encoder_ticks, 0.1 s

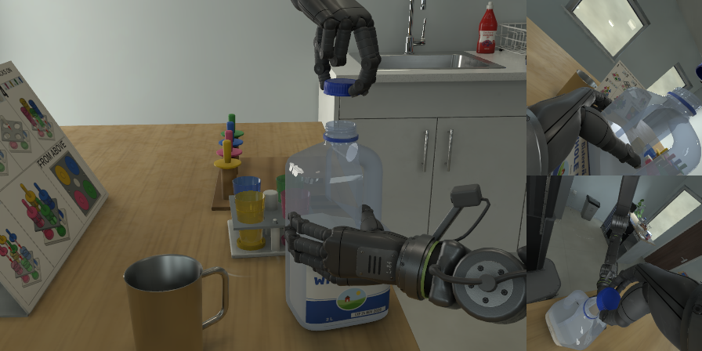R joints 93 27 -104 89 128 -61 -71, 463 -6 291, 0 0 -100, -49 87 0, 34, tips 13 15 105, 20 63 106, 5 62 105, -9 36 47, -18 35 43. L joints 11 26 -45 79 -5 23 119, 486 16 138, 10 -100 -1, -100 -10 -1, 76, tips 16 11 103, 18 -77 105, 3 -77 105, -10 -77 102, -23 -75 92. Torso joints 925. Base. Camera 685 610 407, -20 -92 -33, -98 21 -1
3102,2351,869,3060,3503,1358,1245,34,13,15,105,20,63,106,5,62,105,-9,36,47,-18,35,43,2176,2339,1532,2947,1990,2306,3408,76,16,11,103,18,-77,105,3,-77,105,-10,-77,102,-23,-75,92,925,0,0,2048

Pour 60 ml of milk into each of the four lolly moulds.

3103,2353,869,3063,3502,1359,1247,19,15,34,100,19,52,104,5,54,102,-9,36,47,-18,35,43,2175,2335,1532,2945,1989,2307,3405,62,13,5,105,18,-74,106,3,-77,104,-10,-78,102,-23,-76,92,925,0,0,2048
